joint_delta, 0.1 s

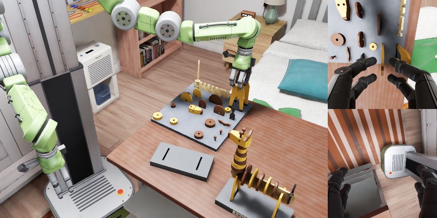R joints 3 -31 84 35 136 126 -48, 396 -193 89, -23 0 -97, -97 1 23, 126, tips 18 -74 147, 18 74 147, -18 74 147, -18 -74 147. L joints 43 38 26 34 40 -120 -78, 503 618 157, 0 0 -100, -25 97 0, 22, tips 18 19 147, 18 -19 146, -18 -19 146, -18 19 146. Torso joints 825. Base. Camera 1124 -289 855, -62 48 -62, 63 77 -3

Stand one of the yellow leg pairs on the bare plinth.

Rt500500500i500500500m500500500r500500501 L501506474500482532480497t500497500i500502500m500502500r500498500 B500500500
